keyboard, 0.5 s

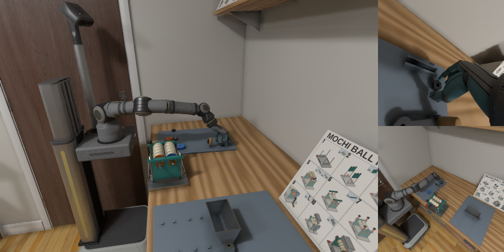R 157 543 1102, 0 100 0, 91 0 -41, 22, tips 12 16 104, 13 63 105, 5 37 62. Base. Camera 1391, -2 37 93, 100 5 0

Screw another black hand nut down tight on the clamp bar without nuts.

> f2 x8 thumb 0 5 0 index 0 -6 0
